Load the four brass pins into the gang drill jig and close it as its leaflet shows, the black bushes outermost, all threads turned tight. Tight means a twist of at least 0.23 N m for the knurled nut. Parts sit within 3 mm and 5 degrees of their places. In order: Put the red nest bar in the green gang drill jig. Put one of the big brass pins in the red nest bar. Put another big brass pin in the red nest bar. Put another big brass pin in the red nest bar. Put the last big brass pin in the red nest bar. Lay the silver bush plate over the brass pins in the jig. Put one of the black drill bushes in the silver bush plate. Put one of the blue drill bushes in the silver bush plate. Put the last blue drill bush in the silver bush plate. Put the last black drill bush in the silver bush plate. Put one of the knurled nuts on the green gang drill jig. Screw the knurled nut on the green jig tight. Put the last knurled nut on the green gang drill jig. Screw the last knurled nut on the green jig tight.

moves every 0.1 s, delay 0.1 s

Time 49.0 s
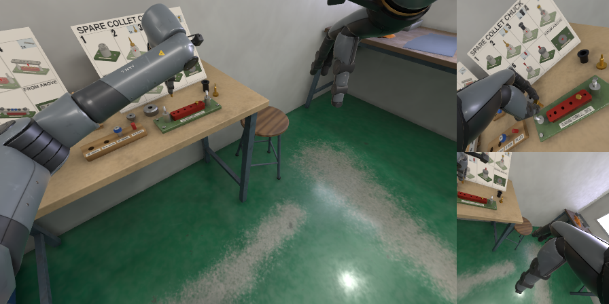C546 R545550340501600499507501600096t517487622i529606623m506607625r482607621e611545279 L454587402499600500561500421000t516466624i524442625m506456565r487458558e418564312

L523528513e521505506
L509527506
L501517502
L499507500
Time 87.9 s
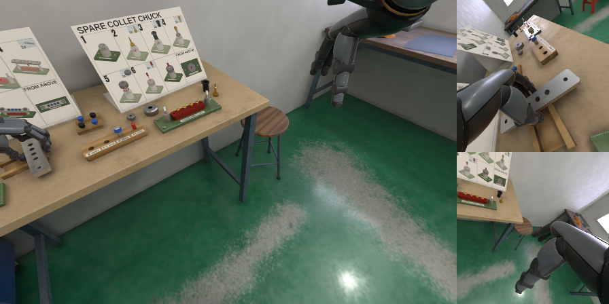C546 R545550340501600499507501600096t517487622i529606623m506607625r482607621e611545279 L352613352500600500427500432039t517481624i526425625m506426625r487460567e371556259

Lt500501499i500502499m500501499
Lt501490497i500506498m500506497r500500498
Lt502479494i499511497m500511496r500500497
Lt503471492i499514497m500514495
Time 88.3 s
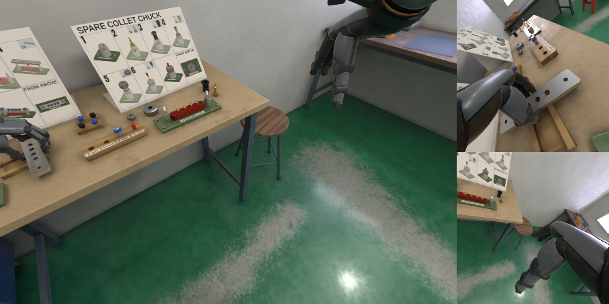C546 R545550340501600499507501600096t517487622i529606623m506607625r482607621e611545279 L352613352500600500427500432035t517479623i526428624m506428624r487460566e371556259

Li499514497r500500497
Li499515496m500515495r500500497
Lr500500497
Lr500500497
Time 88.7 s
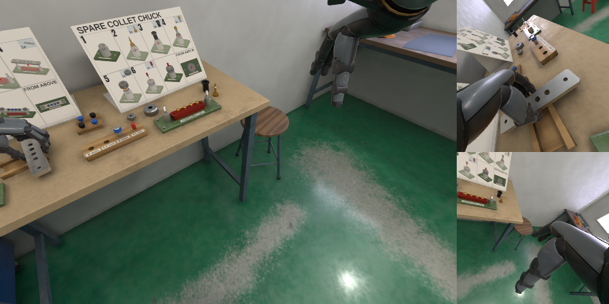C546 R545550340501600499507501600096t517487622i529606623m506607625r482607621e611545279 L352613352500600500427500432034t517479623i526428624m506428624r487460562e371556259

L500497500
L500488500501497500500r500500497
L501476500501493500500
L507461502501489500500
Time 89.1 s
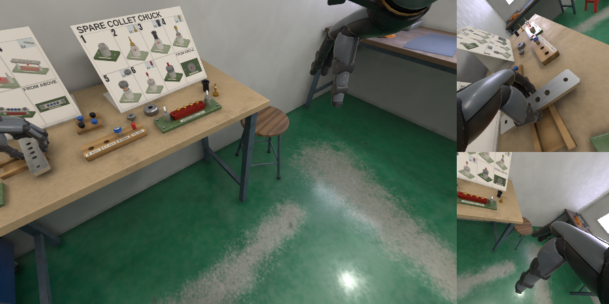C546 R545550340501600499507501600096t517487622i529606623m506607625r482607621e612545278 L352611352500600500429500429034t517479623i526428624m506428624r487460559e371555258

L515451505501485500500i499514497m500514496r500499499
L526458511500482500500
L536472516500482500500
L543486520500483500500m500514495r500499499
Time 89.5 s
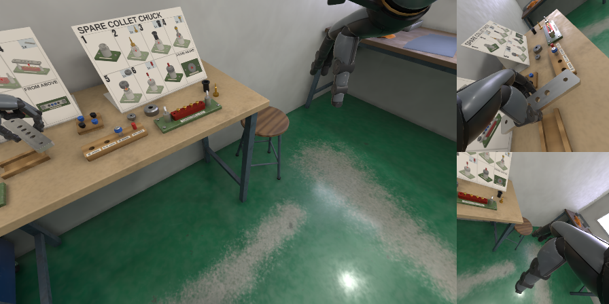C546 R545550340501600499507501600096t517487622i529606623m506607625r482607621e611545279 L362593357499600500451499413034t517479623i526429625m506428625r487459558e372538252

L546494522500484500500
L548497523501484499500
L548497523501484499500
L549497523501484500500
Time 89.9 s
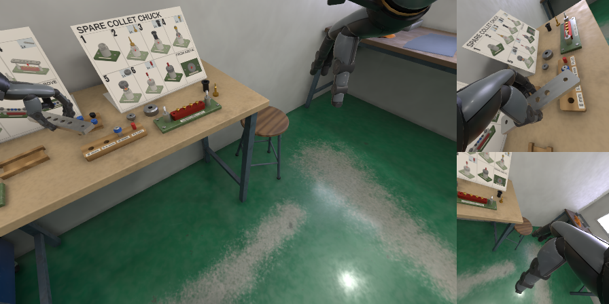C546 R545550340501600499507501600096t517487622i529606623m506607625r482607621e611545279 L380593365500600499471499404034t517479623i526428625m506428625r487458557e372538253

L549496524501484500500
L549496525501484500500
L549497525501484500500
L549497524501484500500
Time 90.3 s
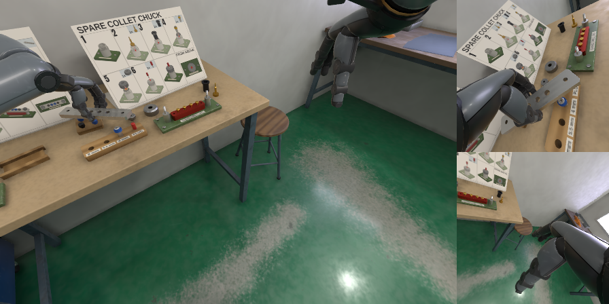C546 R545550340501600499507501600096t517487622i529606623m506607625r482607621e611545279 L403593377499600499497499400034t517479623i526428625m506428625r487458557e374555267

L550497523501484500500e520521543
L550497523500484500500
L549497523500485500500
L549497523500485500500
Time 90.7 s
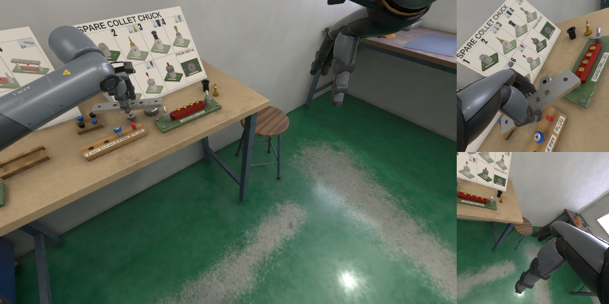C546 R545550340501600499507501600096t517487622i529606623m506607625r482607621e611545279 L422592386499600498518498402034t517479623i526429625m506429625r487458557e381562282

L549497524500484500500
L549497524501484500500
L549498523501484500500
L548498522500485500500
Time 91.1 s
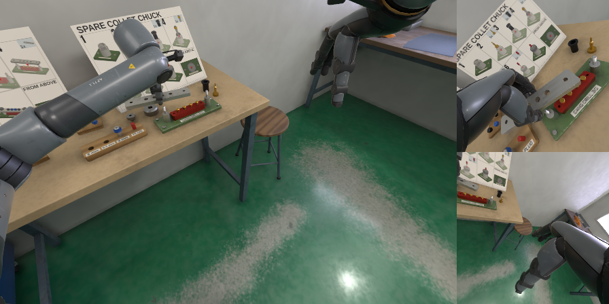C546 R545550340501600499507501600096t517487622i529606623m506607625r482607621e611545278 L445592398499600498544499410034t517479623i526429625m506428625r487458557e404567304

L544498520500486500500e551493527
L532502515500488500500e540492518
L518505508500492500500
L506504502501496500500
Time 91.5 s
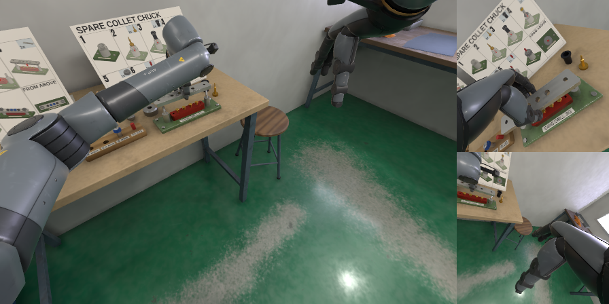C546 R545551340501600499507501600096t517487622i529606623m506607625r482607621e611545278 L459594405499600497558498419034t517479624i526428625m506429625r487458557e419565312

hold
hold
L500497499500500500500
hold
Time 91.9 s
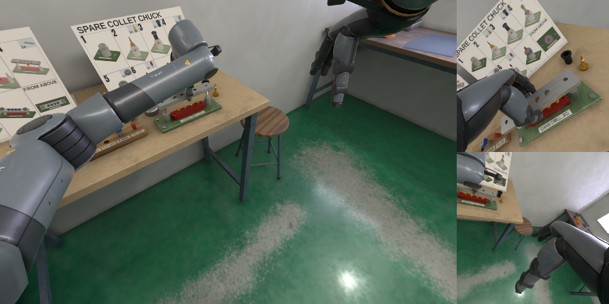C546 R545551340501600499507501600096t517487622i529606623m506607625r482607621e611545278 L460595405499600498560499420034t517479624i526429625m506429625r487458557e422565313

hold
hold
hold
L500496498
hold
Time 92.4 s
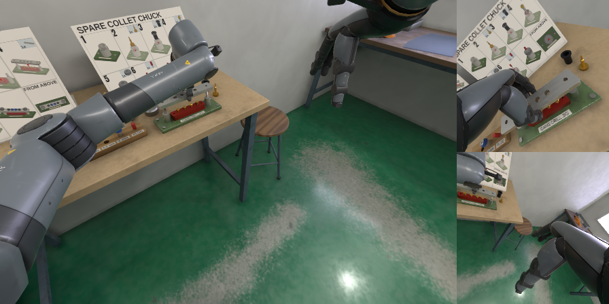C546 R545551340501600499507501600096t517487622i529606623m506607625r482607621e611545278 L460595405499600498560499420034t517479623i526429625m506429625r487458557e422565313

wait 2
L501498498
L502499498
L501500499500500501500
L500501500
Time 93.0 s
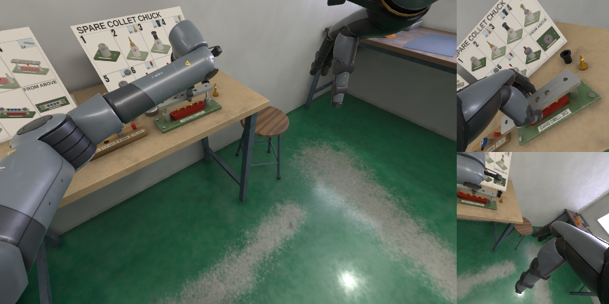C546 R545551340501600499507501600096t517487622i529606623m506607625r482607621e611545278 L460596405499600498560499420034t517479624i526429625m506429625r487458557e422565313

L499500500
L499500500
L499501499
L501501498
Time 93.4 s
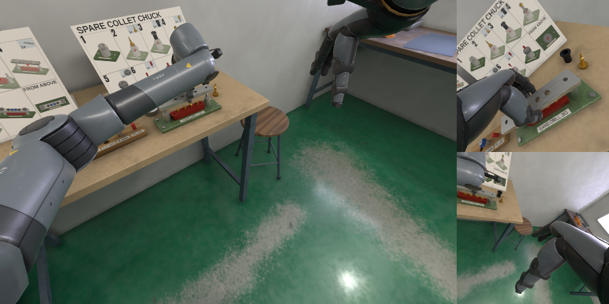C546 R545551340501600499507501600096t517487622i529606623m506607625r482607621e611545278 L460597405498600498560499420034t517479624i526429625m506429625r487458557e422566313

L501500498
hold
hold
L500496499
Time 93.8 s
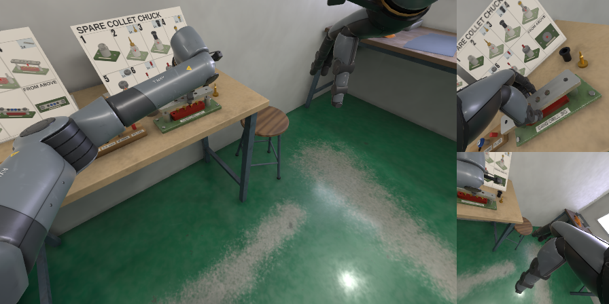C546 R545551340501600499507501600096t517487622i529606623m506607625r482607621e611545278 L460598405498600498560499420034t517479624i526428625m506429625r487458557e422567313

L500497499
L500501499
L500507499
L500509499
L500510499t502478495i499511498m500511497r500499500
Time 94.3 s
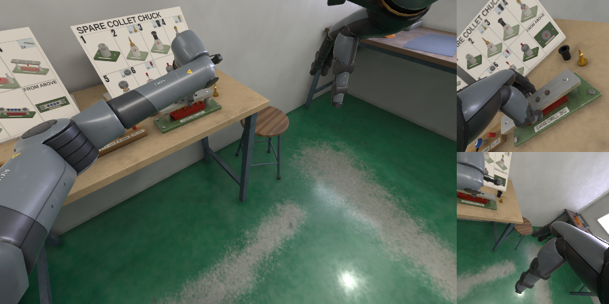C546 R545551340501600499507501600096t517487622i529606623m506607625r482607621e611545279 L460601405498600498560500420034t517479623i526429625m506429625r487458557e422568312

L500509499t501492499i500503499m500504499
Lt500501500i500499500m500499500r500501500
Li500499500m500499500r500501500
Lt500502500i500498500m500498500
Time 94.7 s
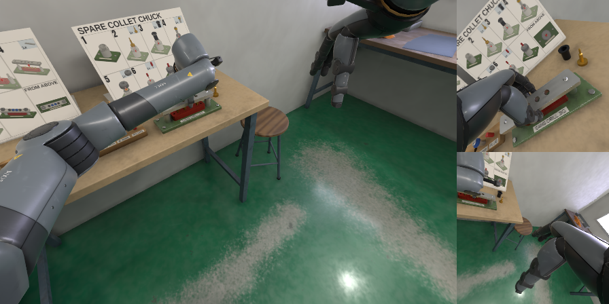C546 R545551340501600499507501600096t517487622i529606623m506607625r482607621e611545279 L460602405498600499560500420038t517481624i526427625m506427625r487458557e422569313

L500503499t500502500i500498500m500498500
Lt500505500i500495500m500495500r500500502
Lr500501505
Lt500503500r500502506
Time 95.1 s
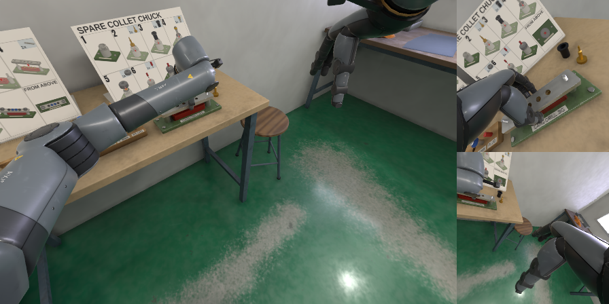C546 R545550340501600499507501600096t517487622i529606623m506607625r482607621e611545279 L460603405498600498560500420046t517485624i526422625m506422625r487459559e422569313

Lr500501506
L500498500t500499500r500500505
L500487500500500499500
L500475499501500499500r500500502
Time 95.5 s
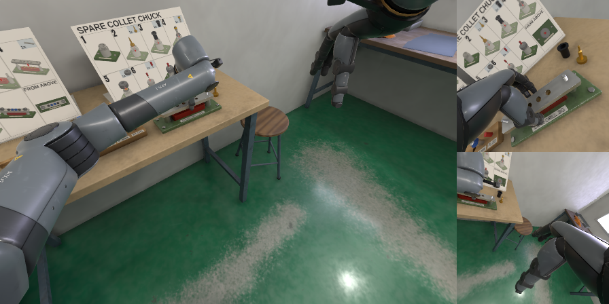C546 R545551340501600499507501600096t517487622i529606623m506607625r482607621e611545279 L460601405499600498560499420047t517485624i526421625m506421625r487460566e422568313

L500470499502500499500
L500473499
L500483500
hold
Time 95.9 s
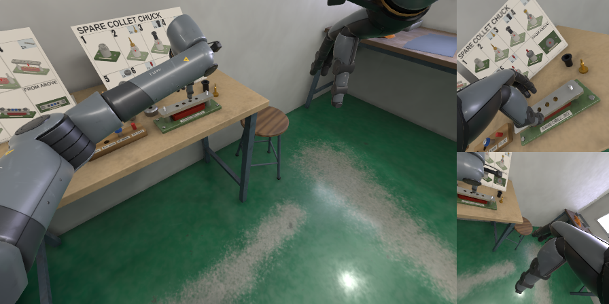C546 R545551340501600499507501600096t517487622i529606623m506607625r482607621e611545279 L460591405500600500560500420047t517485624i526421625m506421625r487460566e422565313

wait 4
L500500500
hold
hold
L500500500t500501500i500499500m500501499
Lt500507501i501492501m500510495
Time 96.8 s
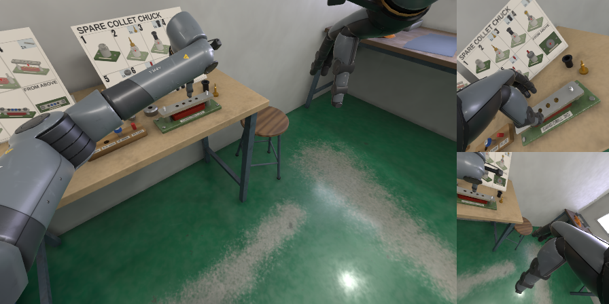C546 R545551340501600499507501600096t517487622i529606623m506607625r482607621e611545279 L460591405500600500560500420047t517485624i526421625m506421625r487460566e422564313

Lt500517501i502483501m500526480
Lt500521499i502477499m500531463
Lt501521497i502484498m500523458
Li501490498
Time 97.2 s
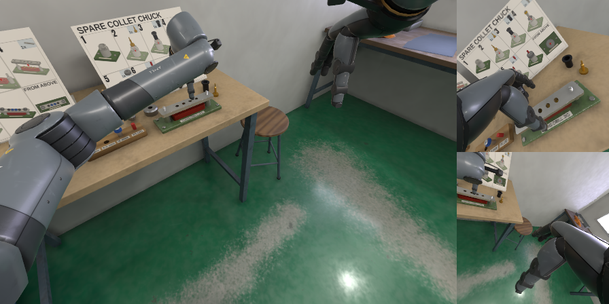C546 R545551340501600499507501600096t517487622i529606623m506607625r482607621e611545279 L460591405500600500560500420063t517505624i529399625m506454589r487460566e422564313

Lm500501488
Lm500500496
hold
hold
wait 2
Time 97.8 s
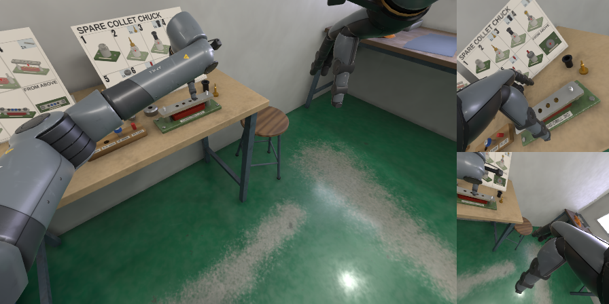C546 R545551340501600499507501600096t517487622i529606623m506607625r482607621e611545279 L460591405500600500560500420071t517513622i529395624m506456575r487460566e422564313

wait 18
L498500500t500498501
L488499499500501500500t499487502i499506501
L476499497500502500500t500482502i499511501e479499493
L463499495500502500500i499511501e470500488
L454499494500503500500t500490500i499512500e465502483
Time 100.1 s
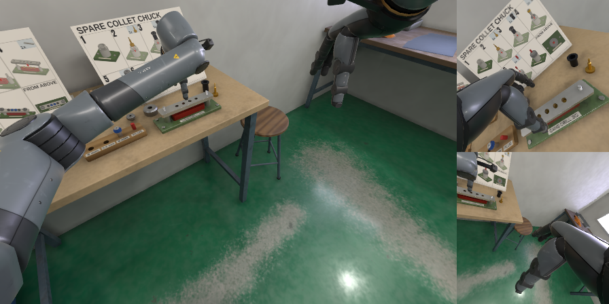C546 R545551340500600499507501600096t517487622i529606623m506607625r482607621e611545279 L453590404500600500558500419053t517499624i528404625m506456575r487460566e417564312

L450498494500504500500t500490500i499512500e465500482
L451497494500504500500t500486500i499511500
L450497493500503500500t500487500i499511500
L451498493500503500500t500491500i499511500
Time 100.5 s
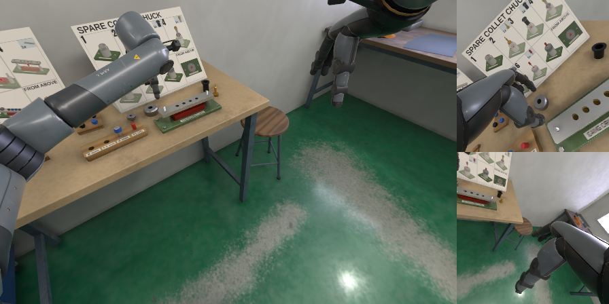C546 R545550340501600499507501600096t517487622i529606623m506607625r482607621e611545279 L432589402500600500554500416032t517485624i527417625m506456575r487460566e403564304

L451498494500503500500t500493500i499512500
L451498494500503500500t500498499i500506499m500500499
L450498494500504500500t500502500i500502500e478492480
L450498494500504500500t500499500i500502500
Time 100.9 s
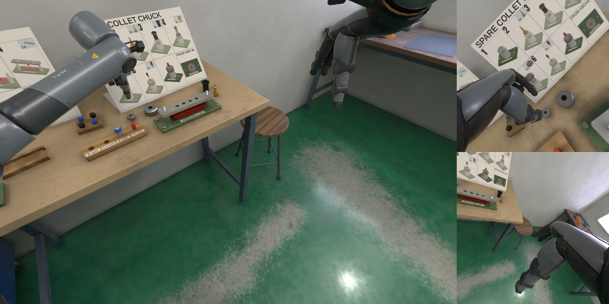C546 R545550340501600499507501600096t517487622i529606623m506607625r482607621e611545279 L410589399500600500550500413019t517478624i526429625m506456575r487460566e392564295

L450497494500503500500t500491498i499510498m500500499r500500499
L451498494500503500500t500498500i500502500m500501500r500500501
L450500494500503500500t499500500
L452506494500504500500m500500501r500500501
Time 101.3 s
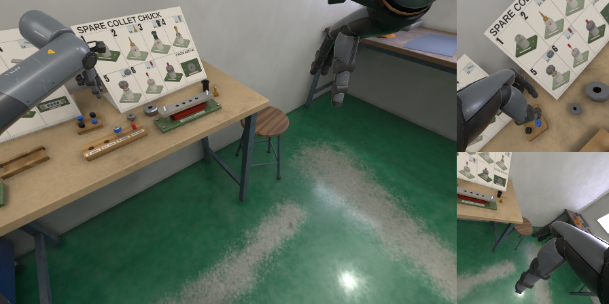C546 R545550340501600499507501600096t517487622i529606623m506607625r482607621e611545279 L386588397500600500544500410014t517475623i525433625m506456574r487460567e383560286

L460519495500504501500t500501500
L470530496501504501500
L483531498501503500500
L493525499500502500500
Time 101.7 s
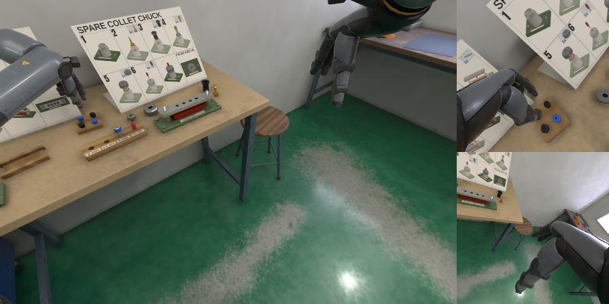C546 R545550340501600499507501600096t517487622i529606623m506607625r482607621e611545279 L373597395500600500539500408016t517476623i526431625m506456575r487460567e381562282

L499514500
hold
Le499495499
hold
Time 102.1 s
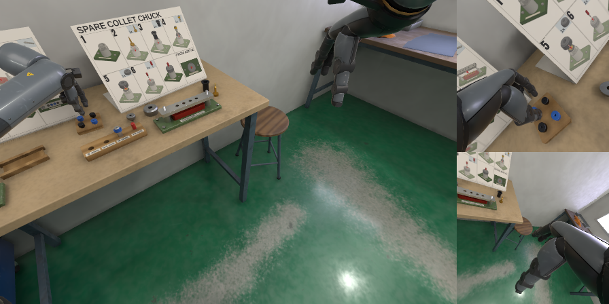C546 R545550340501600499507501600096t517487622i529606623m506607625r482607621e611545279 L372603395500600500538500408016t517476623i526431625m506456575r487460567e380563281

hold
L503509506
L504518511
L503521509
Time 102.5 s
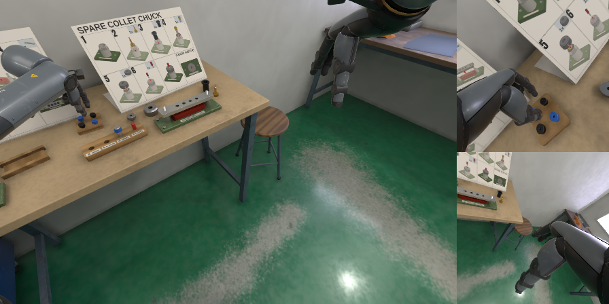C546 R545550340501600499507501600096t517487622i529606623m506607625r482607621e611545279 L373605397500600500538500408016t517476623i526431625m506456575r487460567e381564282

L501517505
L500510501
L500503499
hold
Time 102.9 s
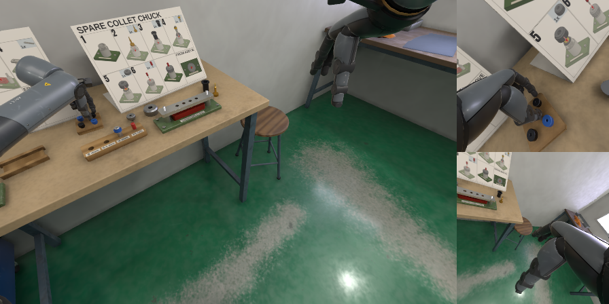C546 R545550340501600499507501600096t517487622i529606623m506607625r482607621e611545279 L373611398500600500538500408016t517476623i526431625m506456575r487460567e383567285

Lt500497500i500503500
Lt500495500i500505500
Li500505500
Lt500496500i500505500
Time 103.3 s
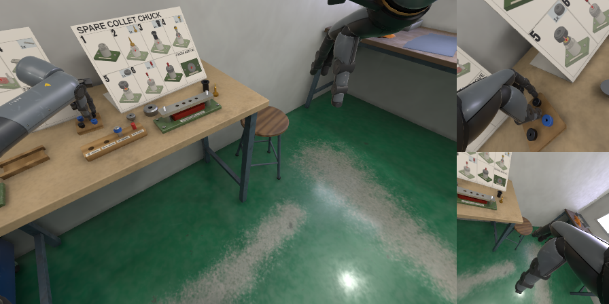C546 R545550340501600499507501600096t517487622i529606623m506607625r482607621e611545279 L373611398500600500538500408012t517473623i525434625m506456575r487460567e383567284

Lt500497500i500505500
Lt500497500i500505500
Lt500496500
Lt500499500i500503499
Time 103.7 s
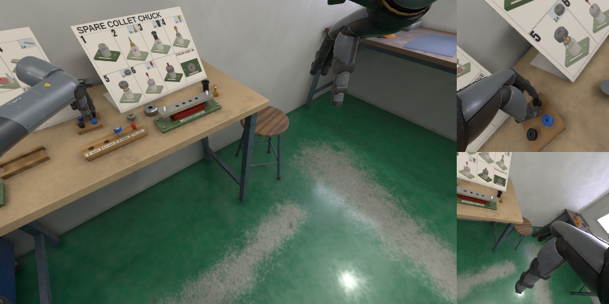C546 R545550340501600499507501600096t517487622i529606623m506607625r482607621e611545279 L373611398500600500538500408006t517470624i525439626m506456575r487460567e383567284

Lt501496499i500506498m500500497r500500497
hold
Lt501494498i500507498m500500497r500500497
Lm500500497r500500497
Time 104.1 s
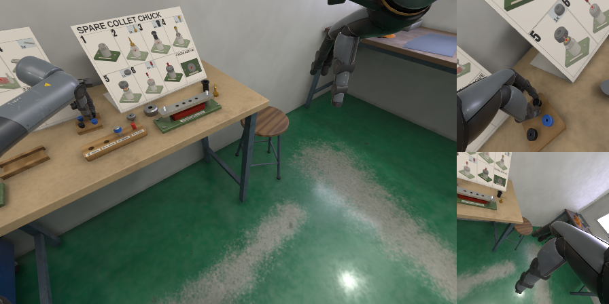C546 R545550340501600499507501600096t517487622i529606623m506607625r482607621e611545279 L373611398500600500538500408006t517470623i525439625m506456573r487460564e383567284

Lm500500497r500500497
Lm500500497r500500497
hold
L501498500t501495499m500500498r500499498
L506488499
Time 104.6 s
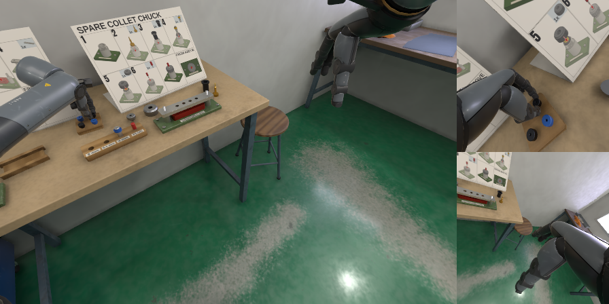C546 R545550340501600499507501600096t517487622i529606623m506607625r482607621e611545279 L373611398500600500538500408005t516469623i525440625m506456569r487460561e383567284

L513476498499498499500
L519464496498497499500
L525457496497497499500
L531460500497496499500
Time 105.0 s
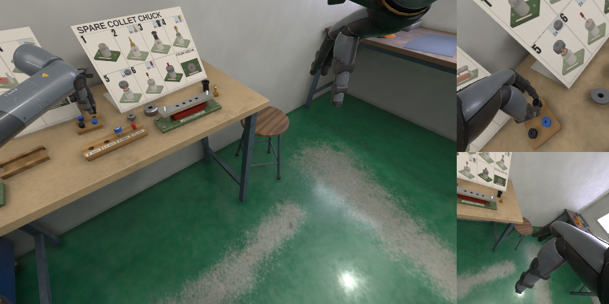C546 R545550340501600499507501600096t517487622i529606623m506607625r482607621e611545279 L380600397501600499541498409005t516470623i525440625m506456568r487459560e383563286

L537469506497495498500
L545484510496496498500
L553495512497497498500
L556500512497496499500
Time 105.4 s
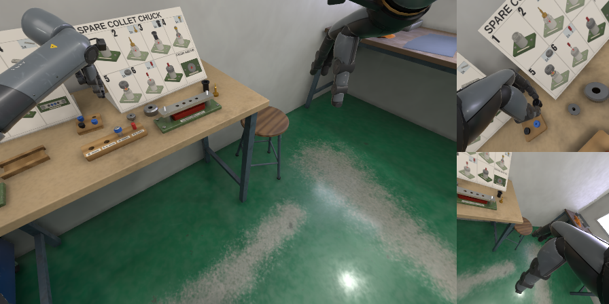C546 R545550340501600499507501600096t517487622i529606623m506607625r482607621e611545279 L394589399503600495546494411005t516470623i525440625m506456568r487459559e388561292

L556500511497496499500e527500523
L555500511498497499500e528497523
L555500511498497498500
L555500511498496498500
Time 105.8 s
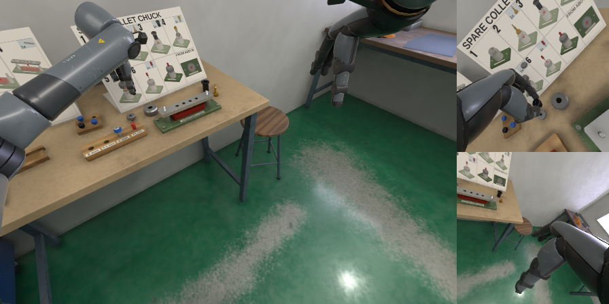C546 R545550340501600499507501600096t517487622i529606623m506607625r482607621e611545279 L422589405505599491551489415005t516470623i525440625m506456568r487459559e404561305

L556500512498496499500
L556500512497497499500
L556500511498497498500
L554503510498496498500
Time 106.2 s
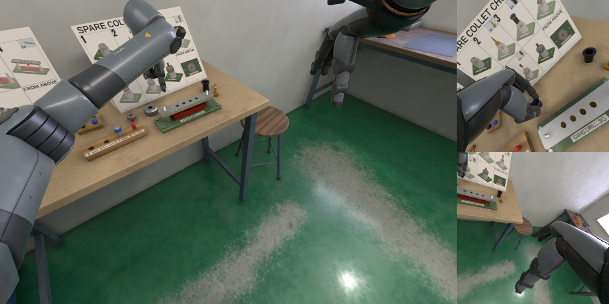C546 R545550340501600499507501600096t517487622i529606623m506607625r482607621e611545279 L443589409508599487555485418005t516470623i525440625m506456568r487459559e418560312

L551507508498496498500
L537514504499497499500
L521518500499498499500
L508513498
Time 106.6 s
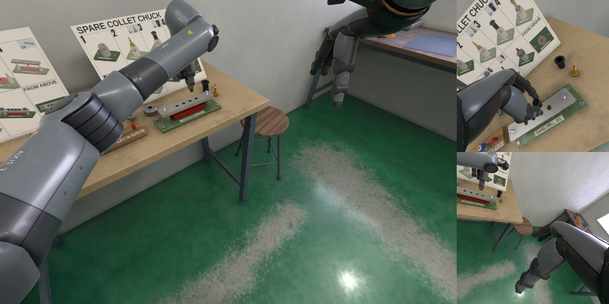C546 R545550340501600499507501600096t517487622i529606623m506607625r482607621e611545279 L465593412511598485559481422005t516470623i525440625m506456568r487459559e438558317

hold
hold
hold
L500502499501500501500e495500500
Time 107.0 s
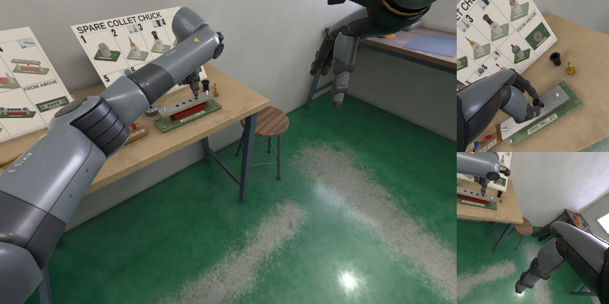C546 R545550340501600499507501600096t517487622i529606623m506607625r482607621e611545279 L466595412512598484559480422005t516470623i525440625m506456568r487459559e438559317

L500505498502500502500e492502500
L500505498
L500503500
L500502500
